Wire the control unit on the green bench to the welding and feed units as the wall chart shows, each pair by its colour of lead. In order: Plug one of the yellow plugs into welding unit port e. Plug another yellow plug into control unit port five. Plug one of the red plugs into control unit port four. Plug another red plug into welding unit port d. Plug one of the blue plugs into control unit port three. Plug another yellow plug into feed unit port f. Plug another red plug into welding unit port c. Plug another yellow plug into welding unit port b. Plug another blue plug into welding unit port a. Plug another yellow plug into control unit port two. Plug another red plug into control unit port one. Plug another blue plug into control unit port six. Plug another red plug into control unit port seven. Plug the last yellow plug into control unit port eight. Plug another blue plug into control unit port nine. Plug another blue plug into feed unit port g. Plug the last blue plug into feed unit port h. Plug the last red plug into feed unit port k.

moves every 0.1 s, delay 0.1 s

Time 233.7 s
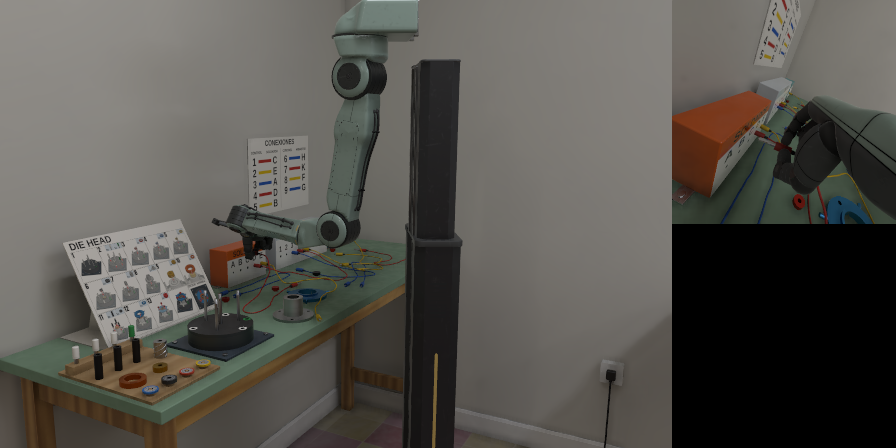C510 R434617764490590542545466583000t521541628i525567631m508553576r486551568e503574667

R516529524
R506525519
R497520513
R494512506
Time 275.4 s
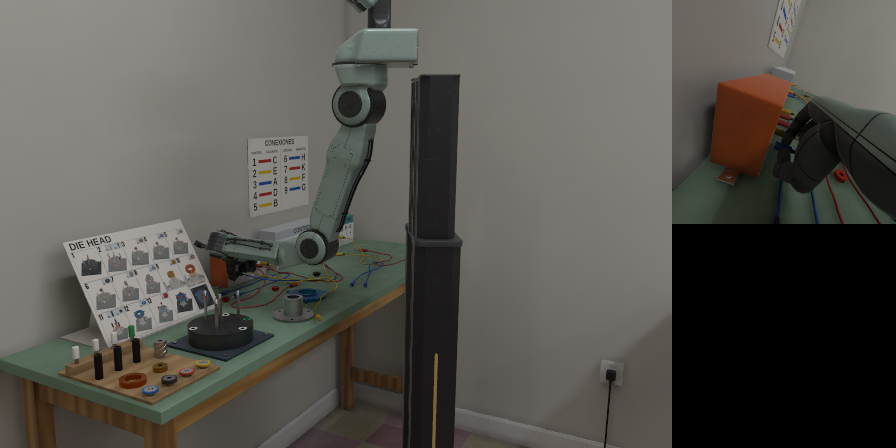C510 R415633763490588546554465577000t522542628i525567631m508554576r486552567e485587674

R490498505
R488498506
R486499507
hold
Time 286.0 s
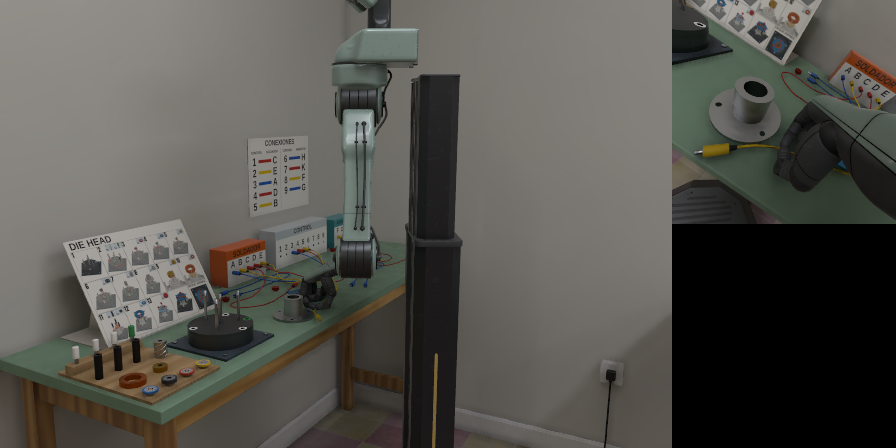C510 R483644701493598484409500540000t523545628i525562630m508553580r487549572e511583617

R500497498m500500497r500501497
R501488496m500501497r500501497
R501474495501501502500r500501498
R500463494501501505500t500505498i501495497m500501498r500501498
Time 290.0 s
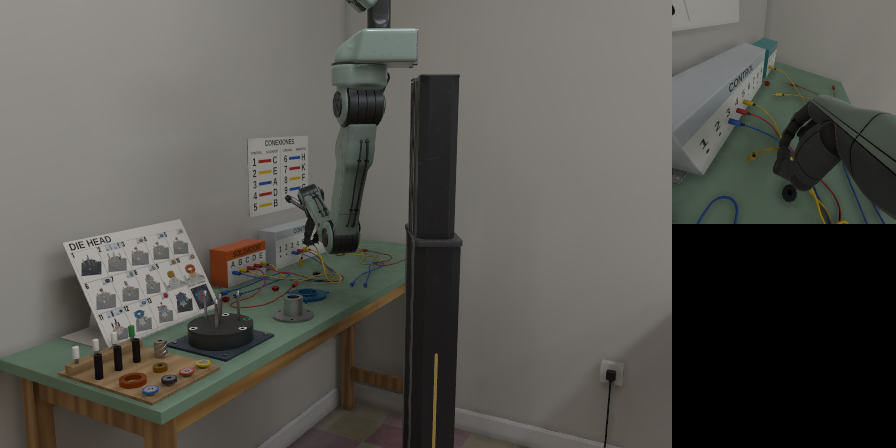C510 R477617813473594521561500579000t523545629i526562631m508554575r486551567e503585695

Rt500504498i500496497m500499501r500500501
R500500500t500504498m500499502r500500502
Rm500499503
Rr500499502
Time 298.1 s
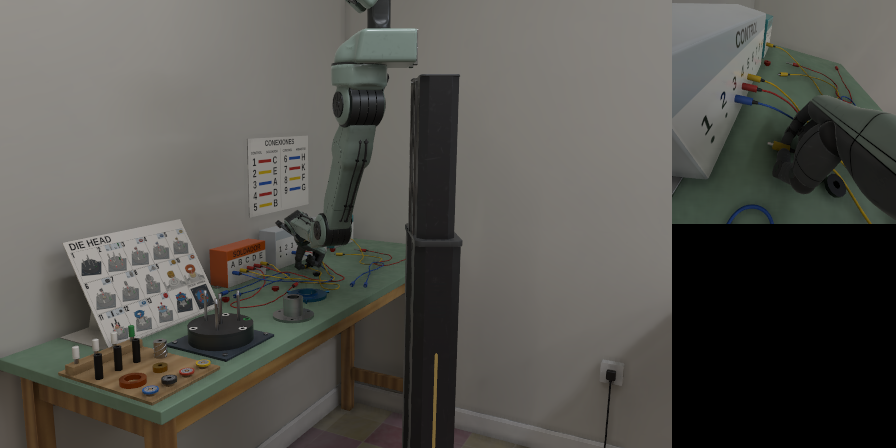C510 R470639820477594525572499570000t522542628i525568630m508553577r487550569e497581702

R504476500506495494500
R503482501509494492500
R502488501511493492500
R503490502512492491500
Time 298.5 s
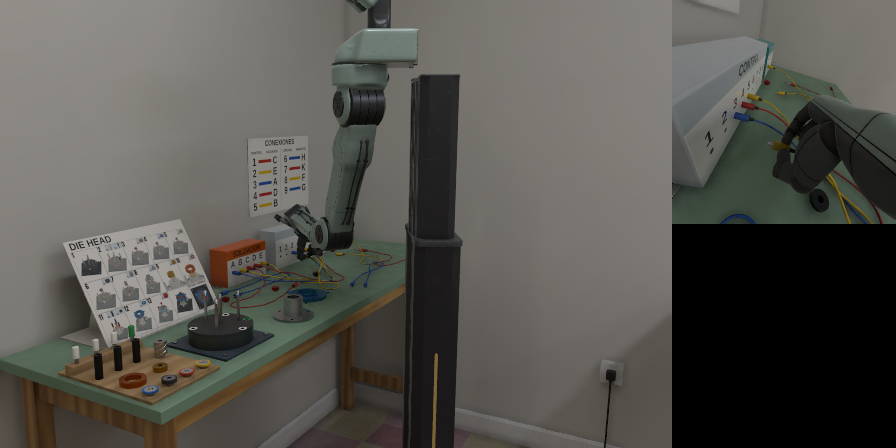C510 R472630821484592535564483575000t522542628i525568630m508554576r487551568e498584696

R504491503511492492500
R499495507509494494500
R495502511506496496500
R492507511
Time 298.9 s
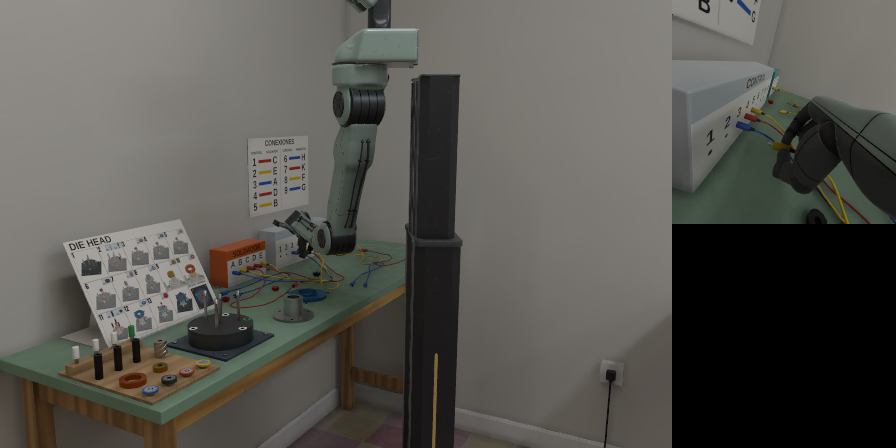C510 R472628824489588546554467577000t522542628i525568630m508554576r487551568e499585694

R491511507501500500500
R494507503
hold
hold
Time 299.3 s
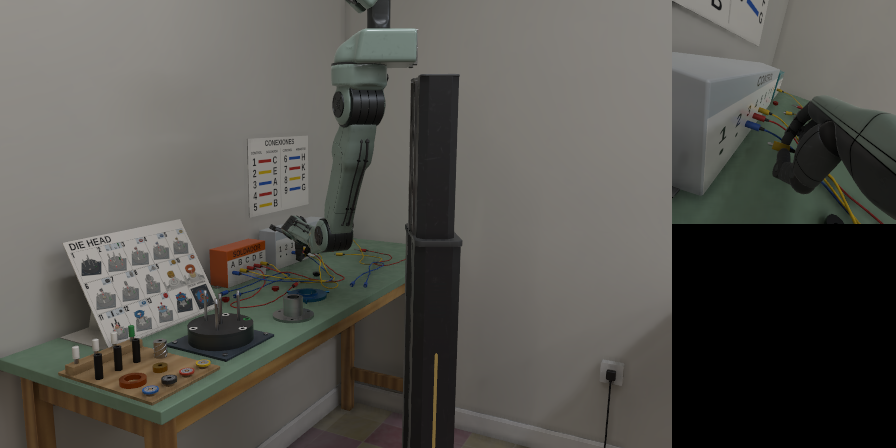C510 R469631826490588546554466577000t522542628i525568630m508554576r487551568e498584696

hold
hold
R491504506501499500500
R482506511501499501500
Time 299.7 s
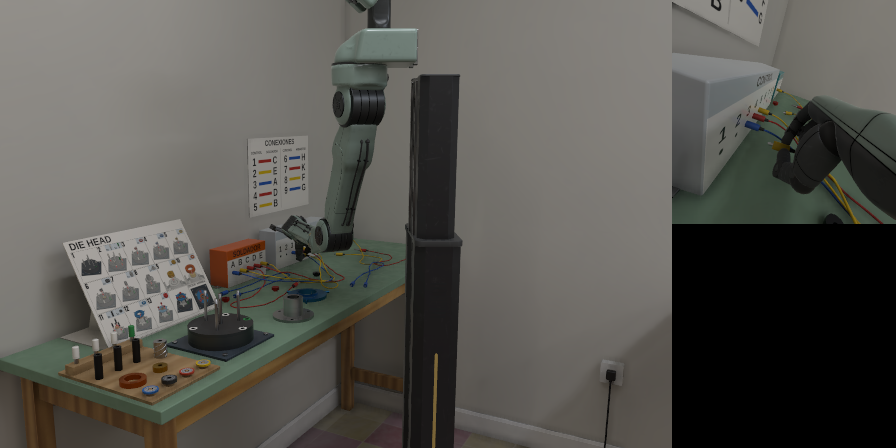C510 R468632827489588547554466577000t522542628i525568630m508554576r487551568e497583697

R479504512501499502500
R481501511
R485500508
R490499505
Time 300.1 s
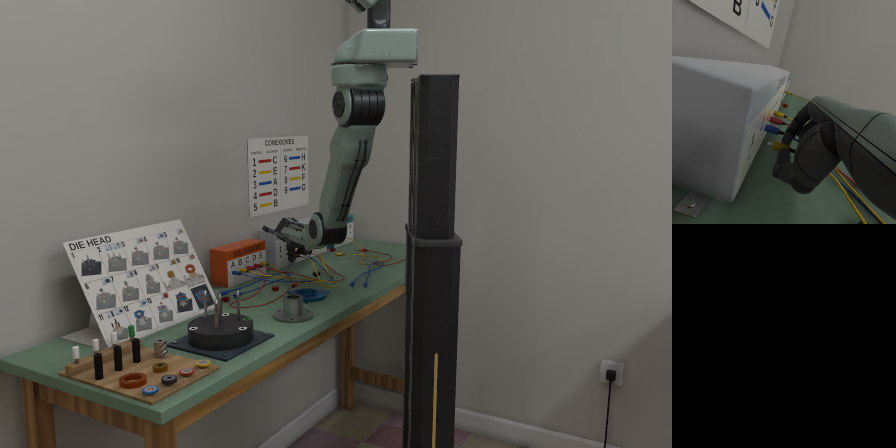C510 R460633832487587548554466577000t522542628i525568630m508554576r487551568e492579704

R494499503
R496499503
R498500502
hold
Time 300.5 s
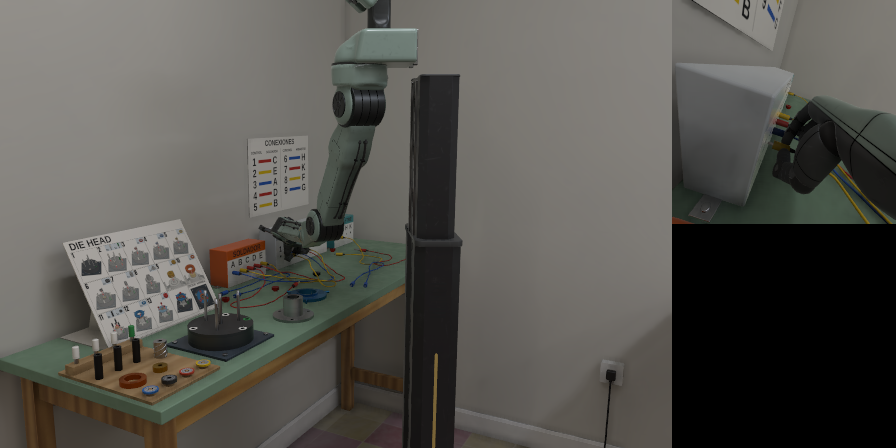C510 R458633833487587548554466577000t522542628i525568630m508554576r487551568e491578706

hold
hold
R499500500t502515493i503486492m500500501r500501501
R498500501t503523487i504479486
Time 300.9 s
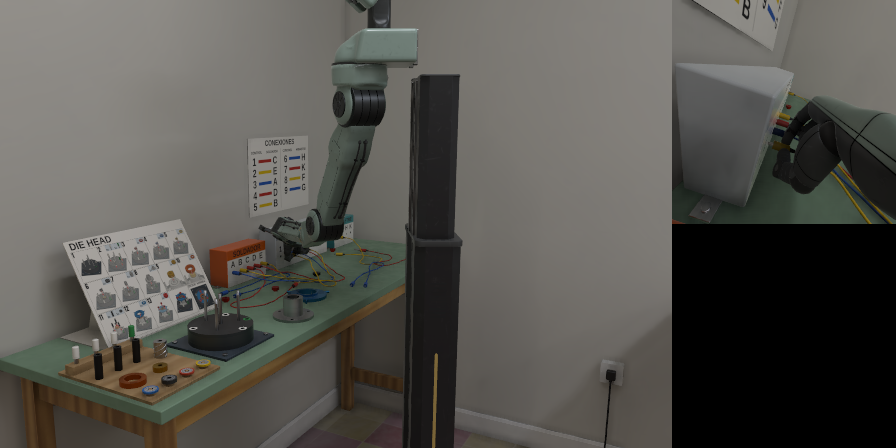C510 R458633833487587548554466577000t522542628i528568630m508554576r487551568e491578706

R496500502t503525485i502476484
Rt505525485i499475483m500500499r500500499
hold
Rt507525485
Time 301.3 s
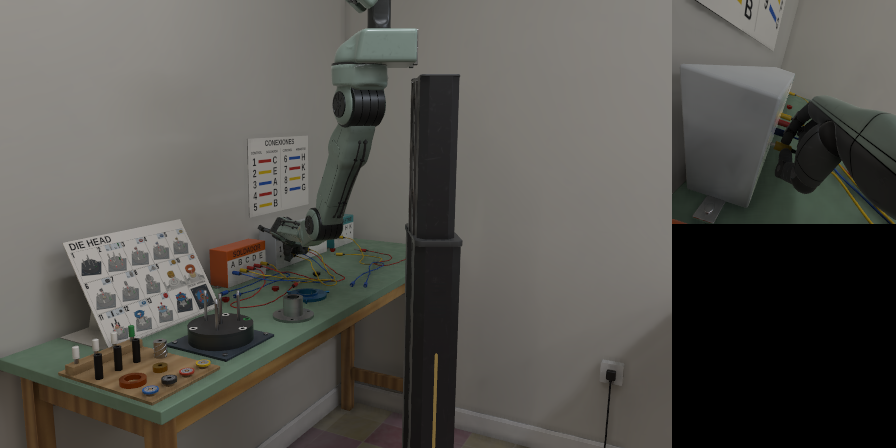C510 R457633833487587548554466577000t520543628i525568631m508554576r487551568e490577706

hold
R499500501
R497500502
R494499502
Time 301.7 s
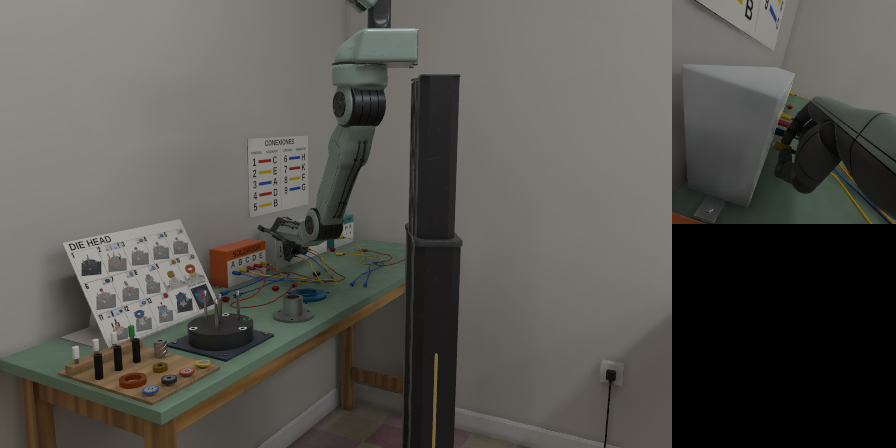C510 R456633834487587548554466577000t520543628i525567631m508554576r487551567e490577707

R492499503
R491499504
R489498505
R488499506
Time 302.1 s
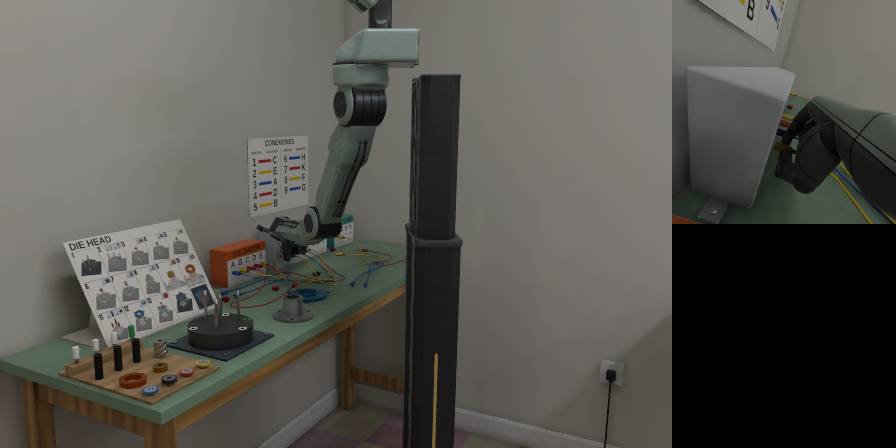C510 R455633834487587548554466577000t519543628i525568631m508554576r487551567e489576708

hold
hold
R495500503
R499501501
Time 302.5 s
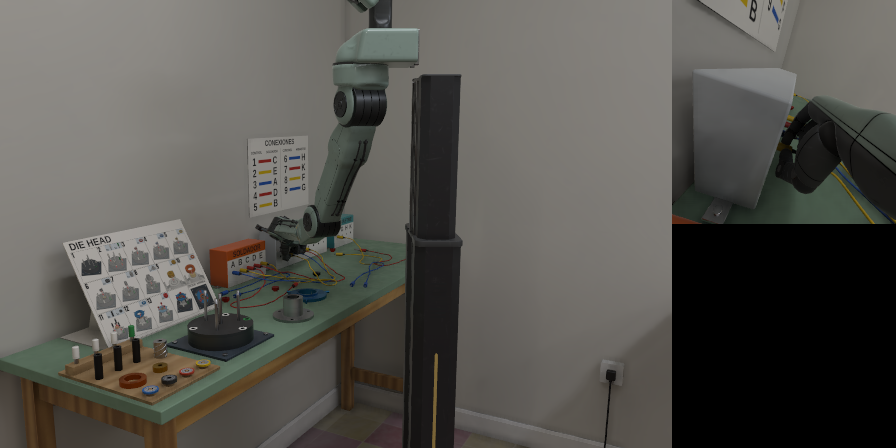C510 R455633834487587548554466577000t519543628i525568631m508554576r487551567e488576708

R502501500
R503501499
hold
hold
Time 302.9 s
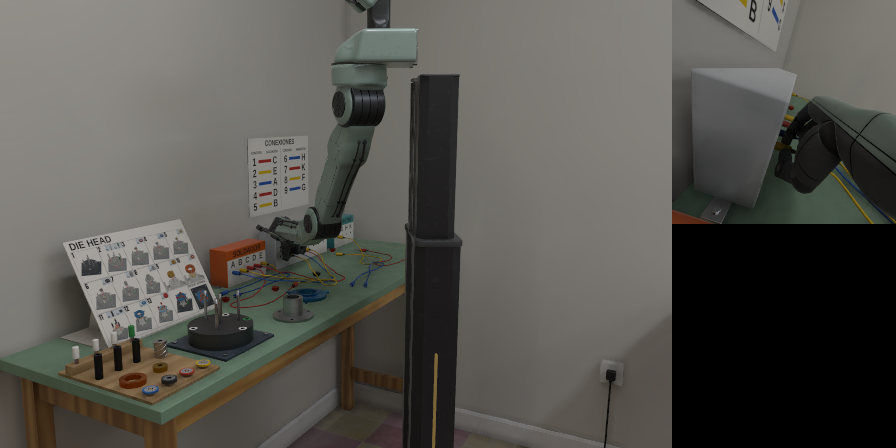C510 R455633834487587548554466577000t520543628i525567631m508554576r487551567e489577707

R500501500
R500501501t504520489i504481488
Rt501507497i501493497
R499501501t500499500i501500500
Ri500501500
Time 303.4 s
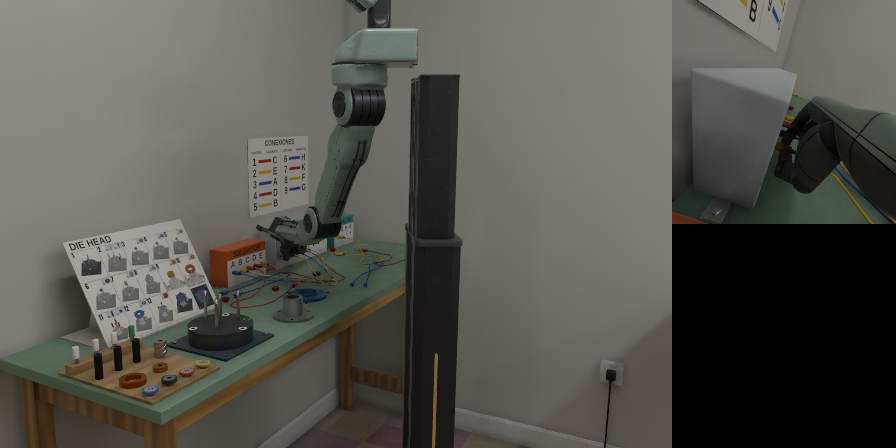C510 R455633834487587548554466577000t520542628i525568631m508554576r487551567e489576708

Rt501499500
Ri500501500
Rt501497500i500503500
Rt501493500i499508499m500499504r500499503
Rt502493500i499509499m500499508r500498507
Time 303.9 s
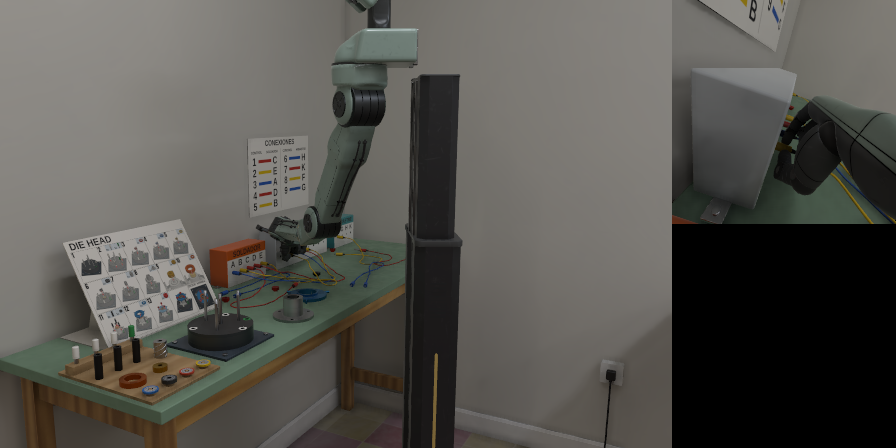C510 R455633834487587548554466577004t520539628i525571631m508554576r487551567e489576708

Rt501497500i499505499m500498509r500497508
R501497499t501501500i499500500m500500507r500498507
R507488496i500498500m500500505r500500505
R514479492m500501504
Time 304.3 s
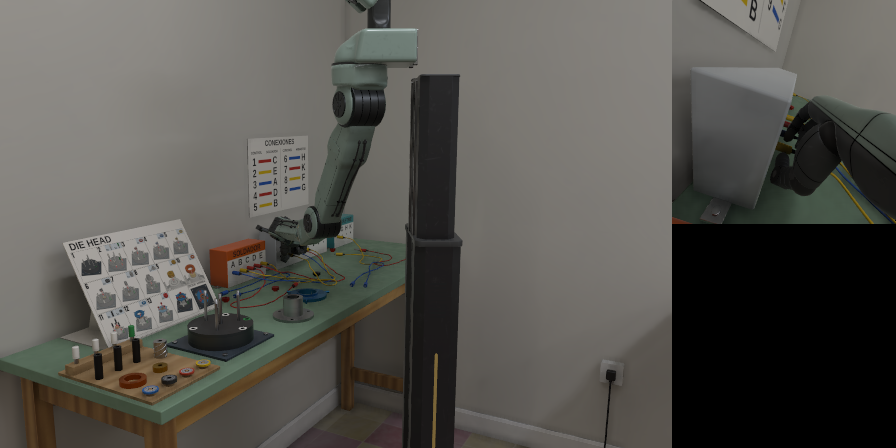C510 R455632834487587548554466577010t522535628i523577630m508552586r487548577e490577706

R517476490r500500502
R518479490
R511488493
R503497498
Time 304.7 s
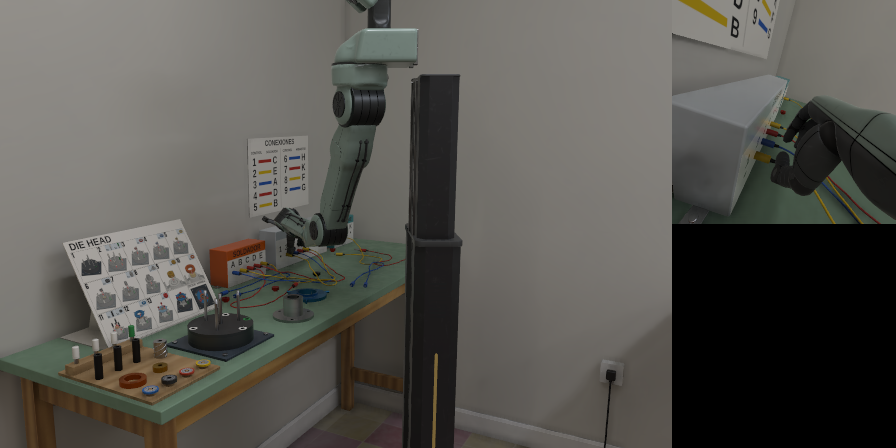C510 R463622830487587548554466577009t522536628i524576630m508553589r487548579e495582700

hold
hold
hold
hold
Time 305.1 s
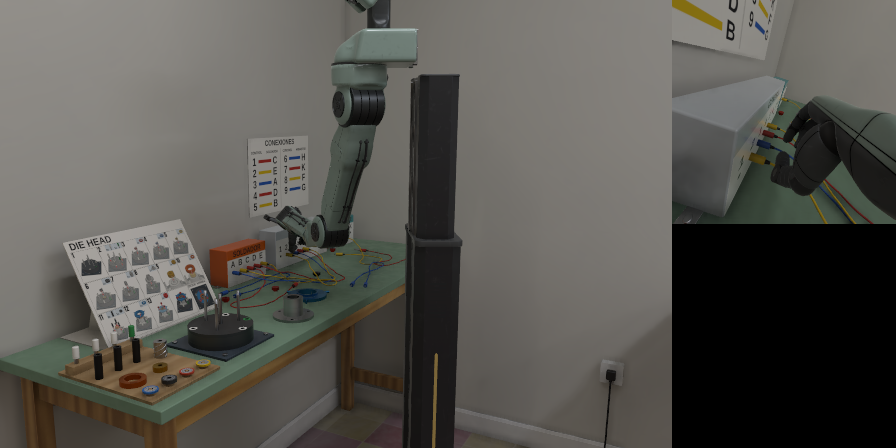C510 R463623830487587548554466577009t522536628i524576630m508553589r487548579e495582700

R501499486500501500500t500497500i499503500
R501500471499502501500
R502501459496506503500t500498501
R502500452494510504500i500501500
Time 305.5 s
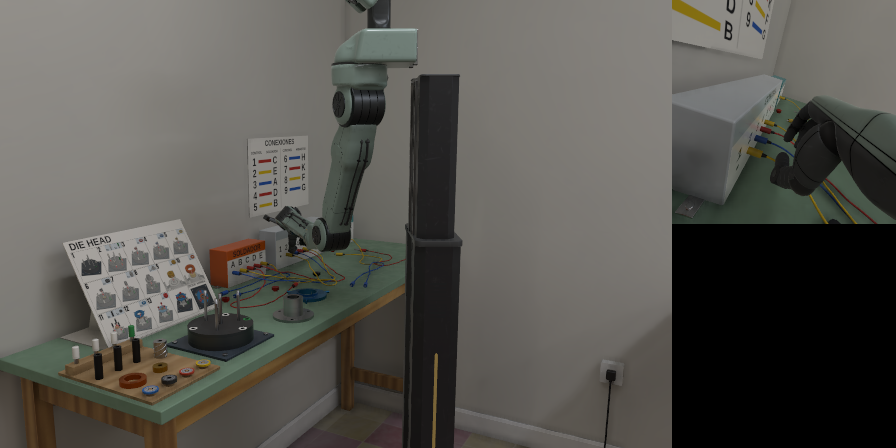C510 R463623822487588547556468576013t522534628i523579630m508553589r487548579e497585692

R502501449492512505500
R503502450491514507500
R503502452491514508500
R503501453491514508500
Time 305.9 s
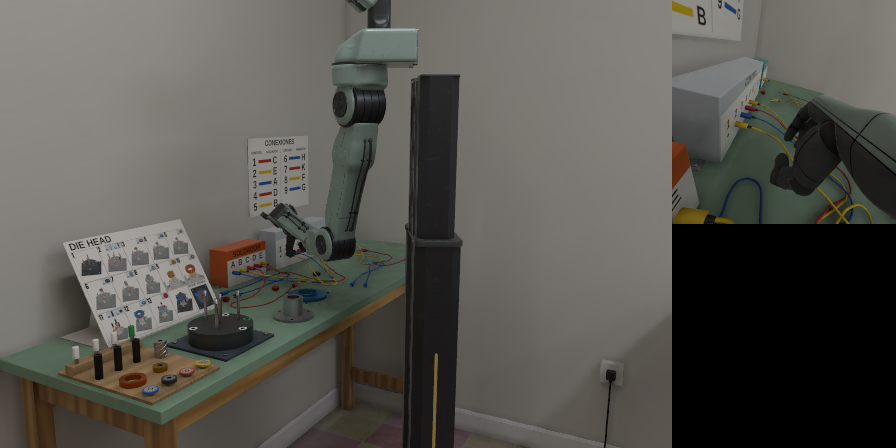C510 R465623800487591539573482566013t522534629i523579630m508553589r487548579e500589681

R503501454491514508500
R503502453491515508500
R503503451492514509500
R503505450493513509500
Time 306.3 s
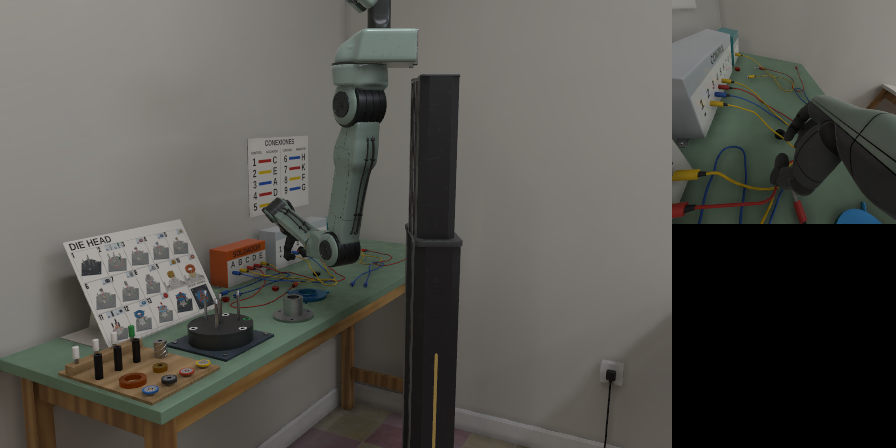C510 R466623778482593532587499550013t522534629i523579630m508553589r487548579e503590673

R503507454494512507500
R503510460495509506500
R502515472497505504500
R501519484
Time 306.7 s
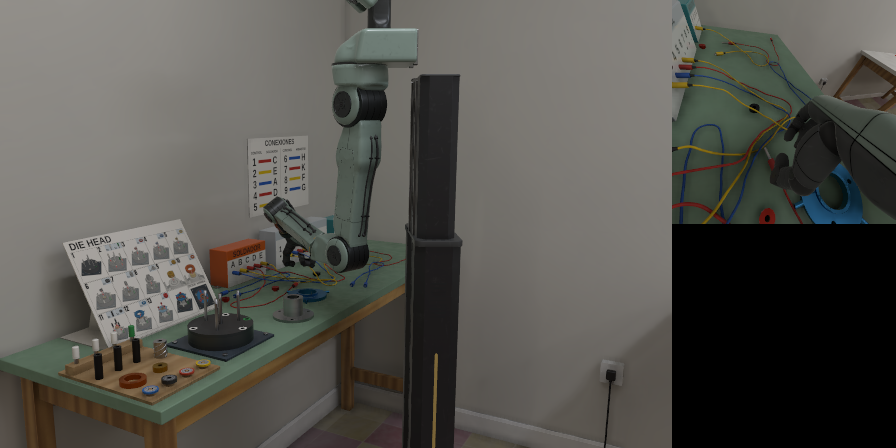C510 R467627760477593529593512536013t522534629i523579630m508553589r487548579e509592665

R500513493
R500504498499500500500
hold
R500500500
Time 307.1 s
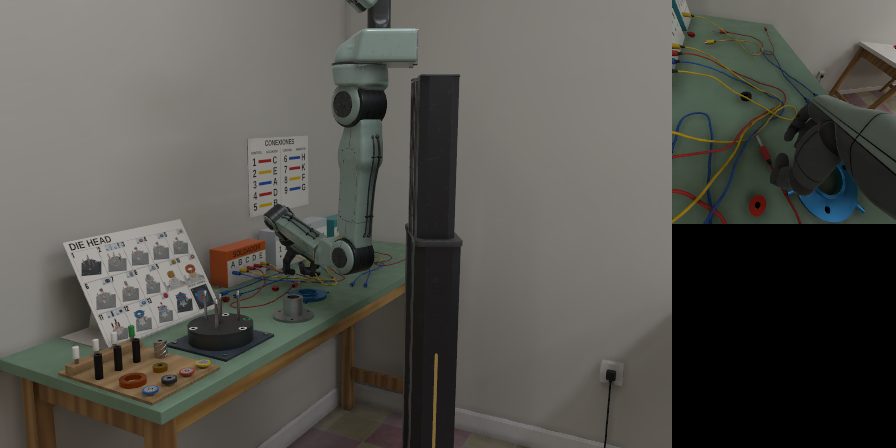C510 R467631757477593528593512535013t522534629i523579630m508553589r487548579e510592664

hold
hold
R498500498502503502500
R496500496503506503500
R497500497502510503500
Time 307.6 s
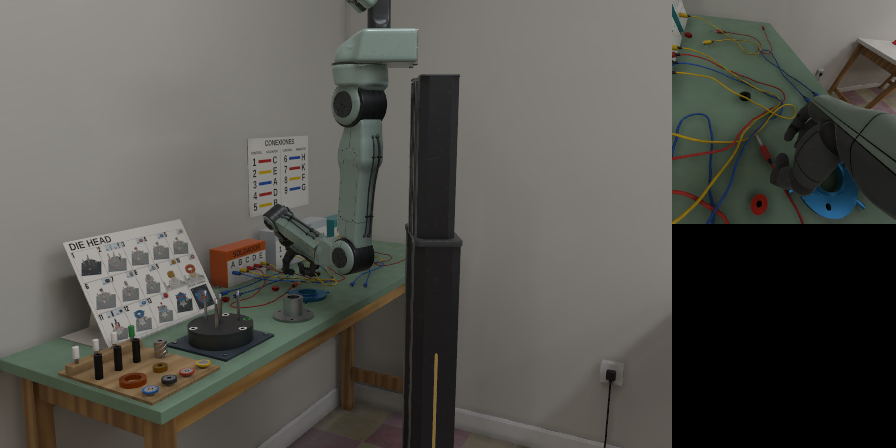C510 R466631756476592531594514531013t522534629i523579630m508553589r487548579e510592664

R498500499501514502500
R496500498498513499500
R494500498496509498500
R496500499496504498500
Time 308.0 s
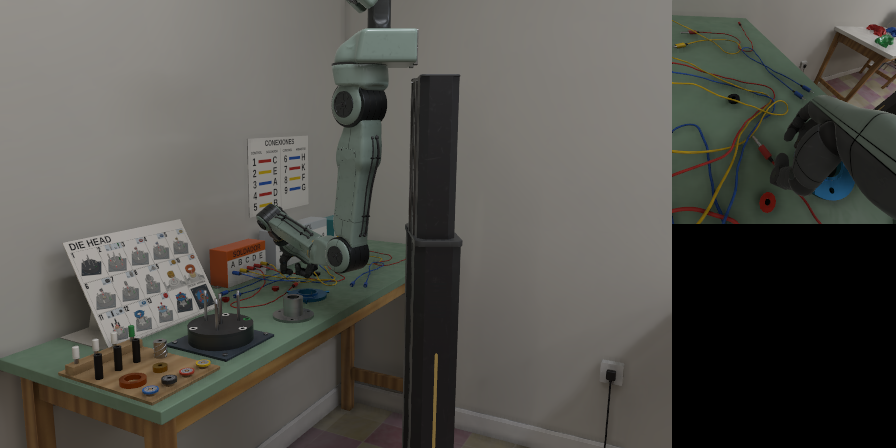C510 R465631755482592534598514514013t522534629i523579630m508553589r487548579e505591668

hold
hold
hold
hold
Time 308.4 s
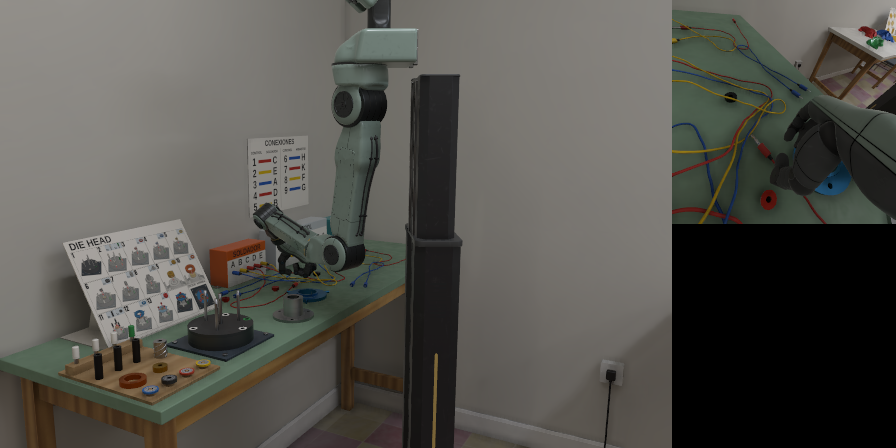C510 R465631755483593532598514513013t522534629i523579630m508553589r487548579e504591669

hold
R499507509502498496500
R498515517504497493500
R497520517502498491500
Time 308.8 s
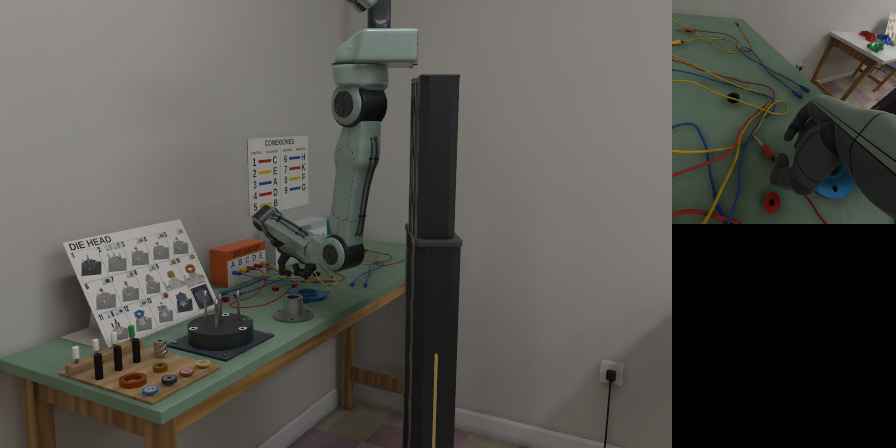C510 R464635759487593534598508515013t522534629i523579630m508553589r487548579e503591671

R497522513500500492500
R498519508500501495500
R499515502
R500508499
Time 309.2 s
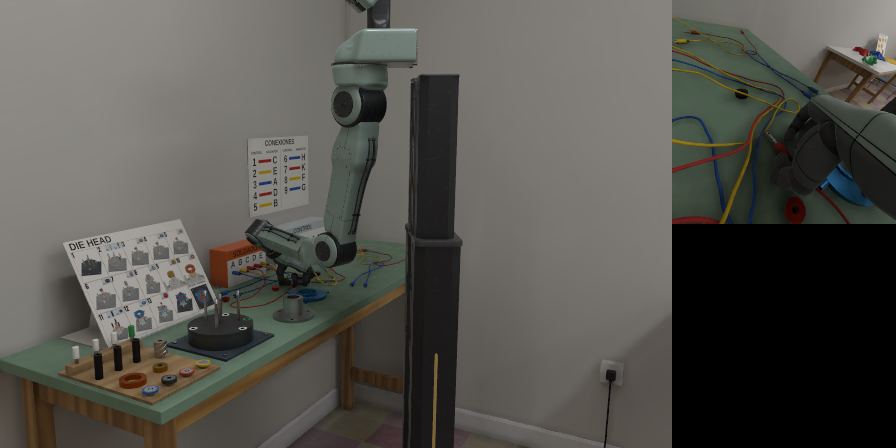C510 R464643763495594534599500515013t522534629i523579630m508553589r487548579e498590675

hold
hold
hold
Rt500504500i500497500
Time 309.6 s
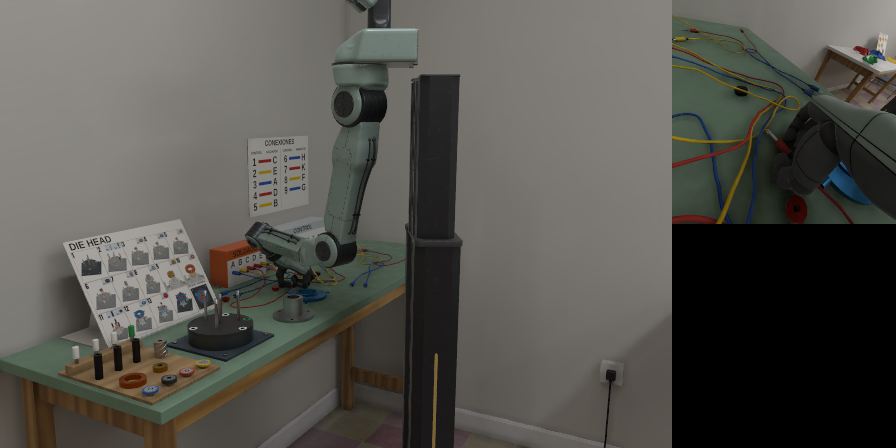C510 R464644763495594534599500515013t522534629i523579630m508553589r487548579e499590675

Rt500505500i500495500
hold
Ri501495500
Ri501495500
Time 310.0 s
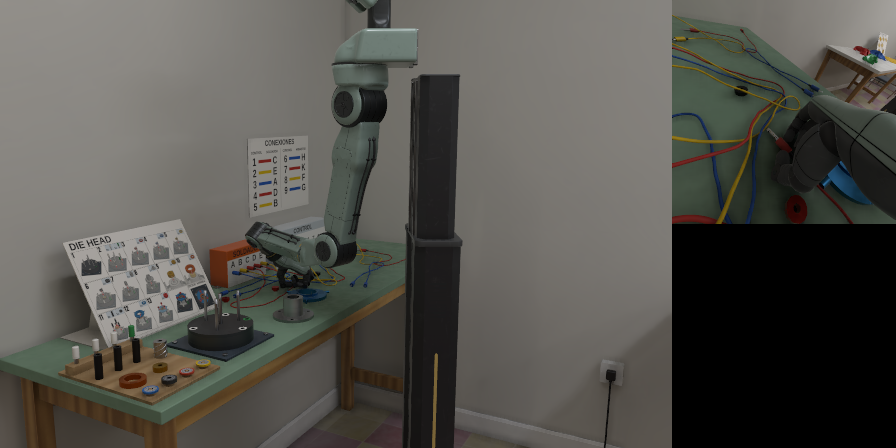C510 R464644763495594534599500515006t522538629i524574631m508553589r487548579e499590675

Rt500501500i501495500
Rt500499499i500499499
Rt500502498i500497498m500500497r500501498
Rt501506496i501494496m500499496r500500496
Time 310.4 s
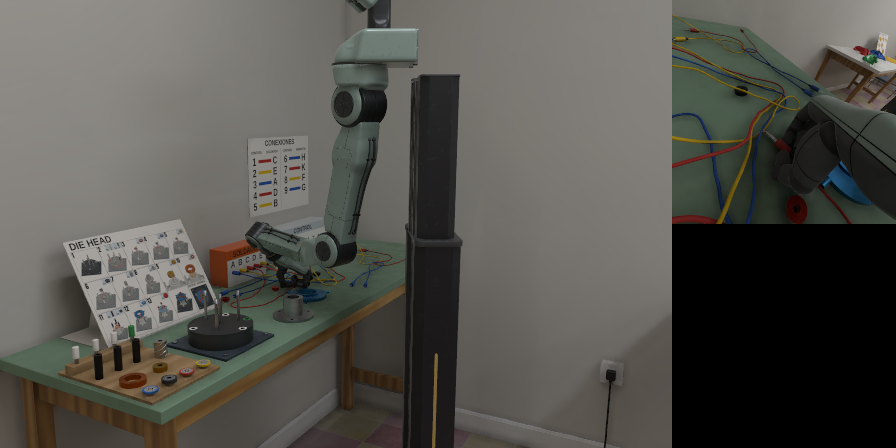C510 R464644763495594534599500515005t522538628i524571630m508553589r487548579e499590675

Rt501507497
Rt501508498i501493498m500500496r500500497
Rt501506499i501495499m500500496r500500497
Rt500502500i500497500m500500496r500500497
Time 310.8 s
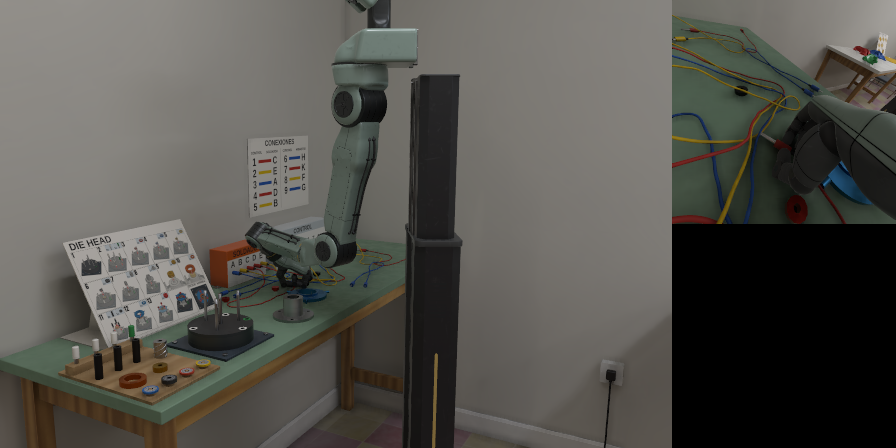C510 R464644763495594534599500515000t522541627i525569630m508552583r487549574e498590675

Rt500501500i500498499m500500496r500501497
Rm500500496r500501497
R500493500t501504500i501497499r500501497
R501480498501498501500t501504499m500501498
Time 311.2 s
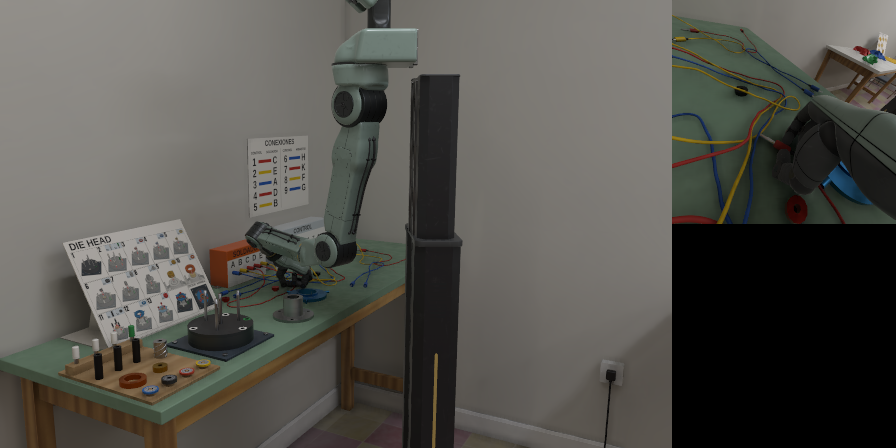C510 R464642763495594534599500515001t522541628i524569630m508552579r487550570e499590675

R504466498502495500500r500501498
R510456499502491498500t500504498i500495498m500501499r500502499
R515454506501488496500t500505498m500501499r500502499
R519458518501486493500t501506498i501494498
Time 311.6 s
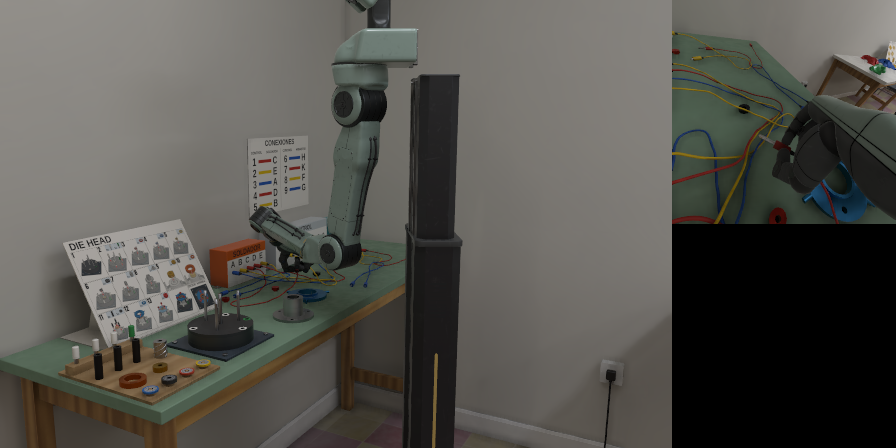C510 R468625763492593535596497527000t522542628i524568630m508554577r487551568e503591671

R520468531501484491500i501494497m500501499r500500499
R518481540501484491500t501507497i501493496m500500499
R515490544501484492500t501508496i501492495
R513495544503483493500
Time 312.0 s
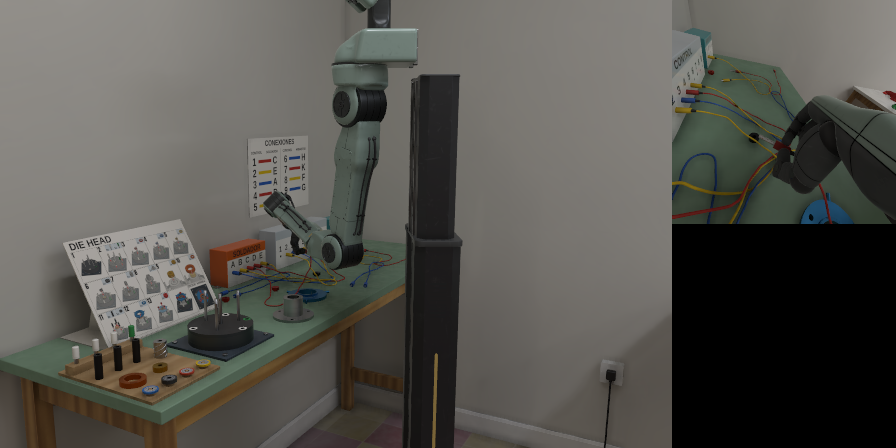C510 R476615781495594534584485553000t522542628i524568630m508554576r487551567e503590674

R511498543504482494500t502509497i502491496
R509500542505483494500
R505503544505483494500
R499507546505483495500
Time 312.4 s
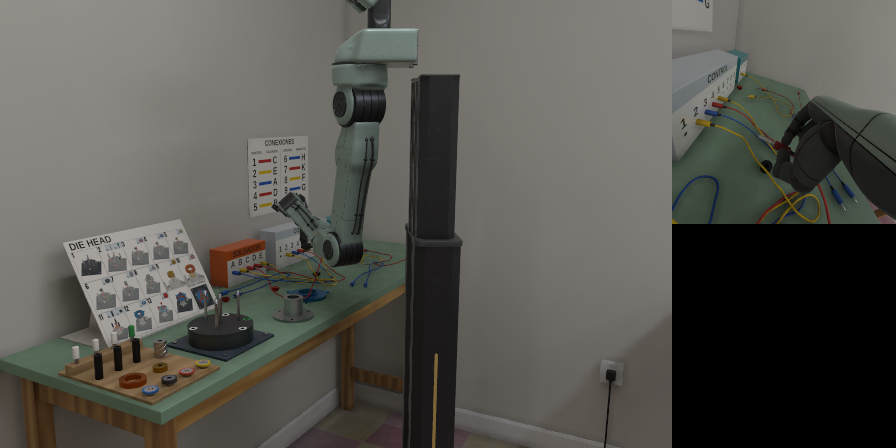C510 R479615798495593537568476569000t523542629i525568631m508554576r487551567e504590679

R489514542505483496500
R478521534506484496500
R473524525505487497500
R474523518504492498500
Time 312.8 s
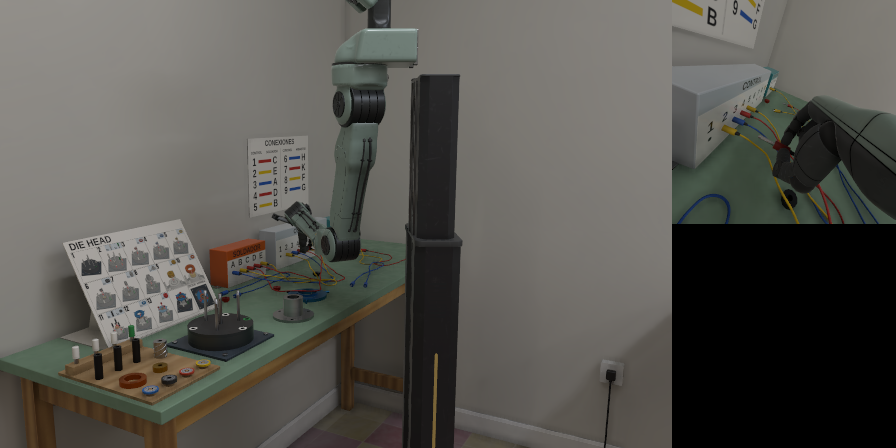C510 R471623813491591541549468581000t523542629i525568631m508554576r487551567e502588686

R479522513503495499500
R484519509
R490514505
R496506503500500501500
